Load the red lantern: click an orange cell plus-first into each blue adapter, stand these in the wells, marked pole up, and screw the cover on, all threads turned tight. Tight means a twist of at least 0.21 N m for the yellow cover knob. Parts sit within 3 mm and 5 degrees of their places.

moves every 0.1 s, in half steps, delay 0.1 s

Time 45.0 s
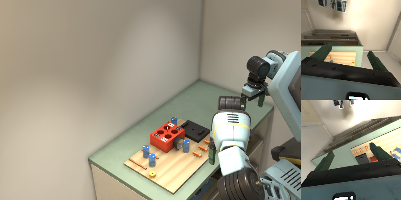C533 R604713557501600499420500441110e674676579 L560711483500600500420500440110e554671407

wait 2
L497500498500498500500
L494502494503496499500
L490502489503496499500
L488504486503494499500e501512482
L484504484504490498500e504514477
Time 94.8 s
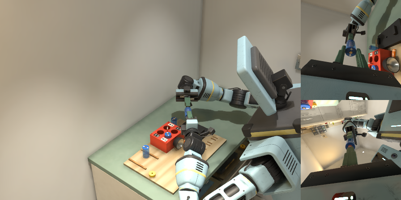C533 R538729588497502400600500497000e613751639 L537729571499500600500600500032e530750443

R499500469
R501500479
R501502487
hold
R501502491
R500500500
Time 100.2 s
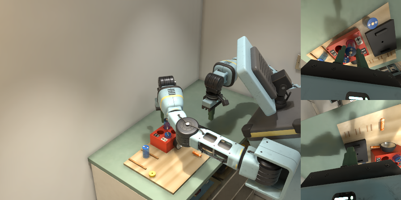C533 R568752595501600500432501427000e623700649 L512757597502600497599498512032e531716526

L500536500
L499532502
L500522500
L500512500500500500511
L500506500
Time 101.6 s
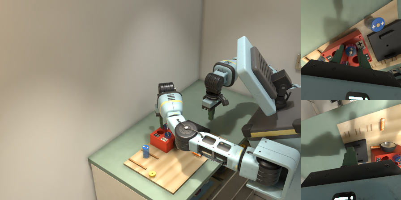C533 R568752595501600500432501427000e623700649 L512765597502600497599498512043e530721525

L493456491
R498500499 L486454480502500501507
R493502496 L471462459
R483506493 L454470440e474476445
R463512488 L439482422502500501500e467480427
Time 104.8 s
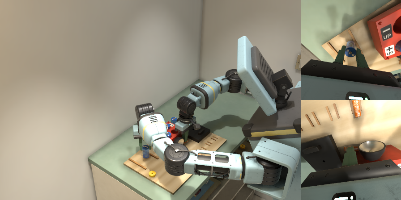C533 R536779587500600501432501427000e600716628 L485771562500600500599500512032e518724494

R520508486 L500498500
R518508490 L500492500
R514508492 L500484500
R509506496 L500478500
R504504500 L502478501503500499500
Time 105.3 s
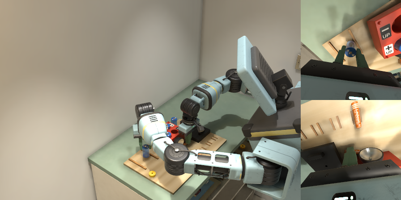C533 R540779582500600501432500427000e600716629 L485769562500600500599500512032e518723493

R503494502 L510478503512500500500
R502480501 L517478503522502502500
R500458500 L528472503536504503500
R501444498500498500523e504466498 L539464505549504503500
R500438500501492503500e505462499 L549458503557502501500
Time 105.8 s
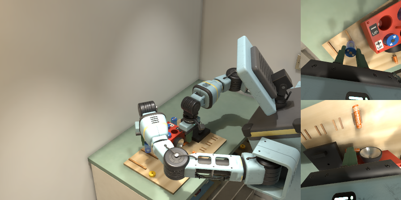C533 R540775583501600500432501427000e600714629 L489763563499599516599500510032e517723484

R500440500501482505500e510466503 L555454505560504501500
R500450504499468509500 L556454503561504503500
R500464507500456512500 L559452502561504503500
R501482510502448513500 L559454502562504502500
R500492512501442514500 L558452500562506502500e537520410
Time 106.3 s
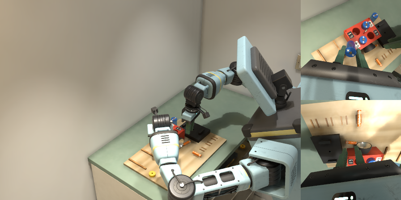C533 R540760583494600500451497413023e603706631 L503750564496576565600498507032e520731456

R502502513501442514500 L559452498562506504500
R502508513500442516500 L559450498562504504500
R501512510500442516500 L560452496561504503500
R500514507502442515500e521514527 L560452493556504503500
R500516504502442515500e521516527 L553456492547502502500
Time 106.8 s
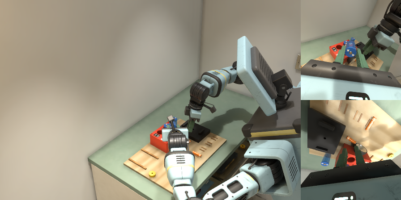C533 R541761586481598493504494400023e609710640 L520737563498528596600499503032e530735435

R500518504500444516500e521522527 L544464493537502501500
R502520504501448514500 L530480497523502500500
R499512502502456513500 L514488499511502502500
R500514500500468507500
R500508500500482504500
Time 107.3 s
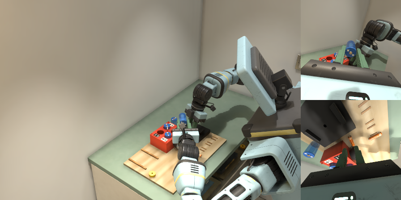C533 R541765587473595483552499415023e614716646 L530728561499500600600500501032e534739430

R500504500499492502500
R500502500
R500500500500500500500
hold
hold
R501512498 L508500510
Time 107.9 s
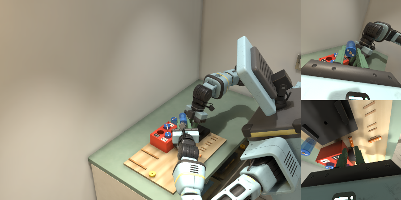C533 R541766587473594480560500420023e615718647 L530728561499500600600500501032e534739430

R502524497 L517500522
R501534498 L525500533
R501538498 L526498539
R501544498 L522498537
R500544500e500518500 L516498528
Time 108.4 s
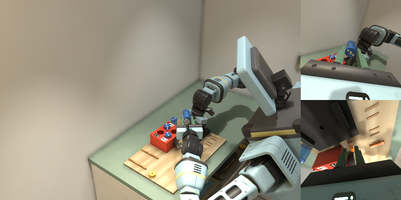C533 R541774586473594480560500420023e615721647 L535728569500500600600500500032e532749439

R500536500e500512500 L509500517
R500526500
R502516501
R500504500500500500477
hold
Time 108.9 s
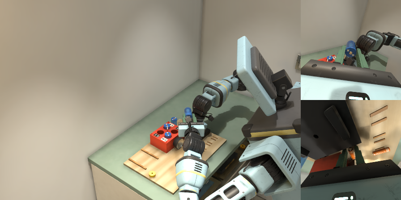C533 R541782587473594480560500420022e615725647 L537728571499500600600500501032e530754445

R499504502
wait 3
R501502498
R505502496
R514498488
R520494482
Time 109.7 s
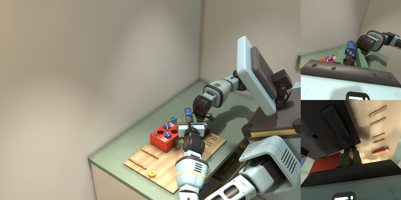C533 R542782586473594480560500420013e615725647 L537728572499500600600500501032e530754445

R514482488
R508468495500496500500
R502452501500486500500
R498440508500476500500
R496424519500464500500e509468505
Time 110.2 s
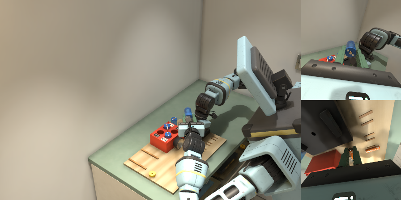C533 R545777583474594479562500421013e615722647 L537728571499500600600500501032e530754445

R496410526500454500500e504462500
R494402534500446500500e499462495
R491400539501444498500
R490396541501442498500
R489400538500442500500
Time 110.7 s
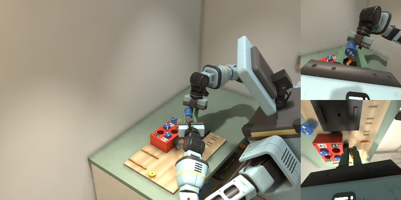C533 R543750591486594469590500457013e616713647 L537728572499500600600500501032e530753445

R489410531500450500500
R489424522502460501500
R491446511502472501500e480466467
R492468505502484501500e488474477
R496484502502492501500
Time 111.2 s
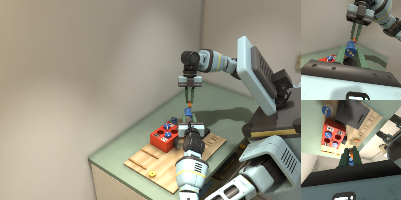C533 R541728599500594466600499498013e610703638 L537728571499500600600500501032e530753444

R499498502
hold
hold
hold
R497506498498502499500
R492512493
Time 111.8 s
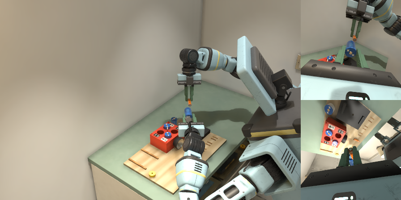C533 R540726599501594466600500502013e609701636 L537728571499500600600500501032e530753445

R488518488497502501500
R487520487
R491516488500502500500
R495508488500502500500
R498502487
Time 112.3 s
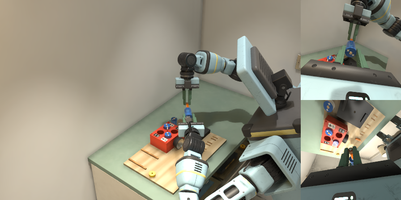C533 R537730596500594465600500500013e607704635 L537728572499500600600500501032e530753445

R501500487
R502498489
R501500494
R499500497
hold
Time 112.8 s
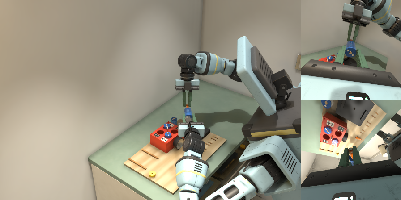C533 R537730594500594465600500499013e606704634 L537728571499500600600500501032e530753445

hold
hold
R501500494
R501500487
R500500481
R499500483500500500516
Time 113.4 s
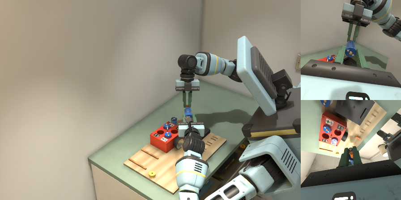C533 R537730592500594465600500499013e606704634 L537728572499500600600500501032e530753445

R501500491
hold
R500500500
hold
hold
hold
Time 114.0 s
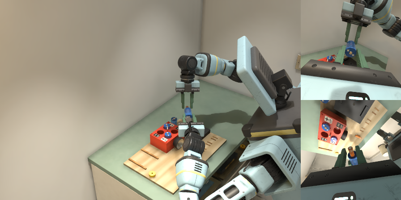C533 R537730590500594465600500499029e605704633 L537728571499500600600500501032e530753445

R499498509
R500496519498500499500
R501494526493504496500
R500496528485508491471
R499498518469512482500
R500500507455518473500e494530503
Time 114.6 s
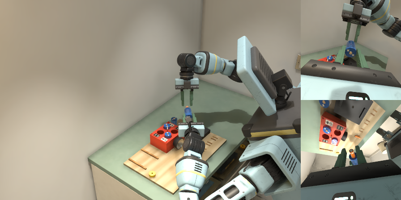C533 R537729595502591460600496496027e606705634 L537728571499500600600500501032e530753445

R499502502449520468500
R499500502448522467500
R500500500447522468500
R502500501447522468500
R500500500447522468500
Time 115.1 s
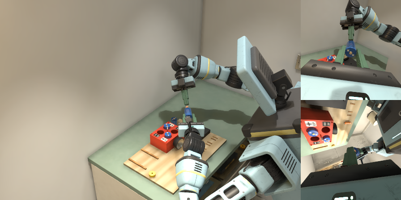C533 R537729596512565425594468487000e604717635 L537728571499500600600500501032e530753445

R500500500447522468500e521566524
R500500500448522469500
R500500500450520470500e526588515
R500500500460516477500e519584504
R499500502474510485500e514562496
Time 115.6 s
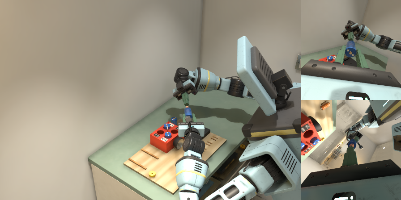C533 R537729596504513401576435494000e610737640 L537728572500500600600500500032e530753445

R500498500486506492500
hold
hold
hold
hold
R501500494
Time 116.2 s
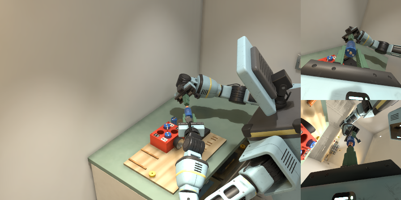C533 R537729596499501400570429499000e612745640 L537728572499500600600500501032e530754445

R503502488498498499500e498512492
R502502480e496520486
R502502473e499520490
R500500472
R500500472
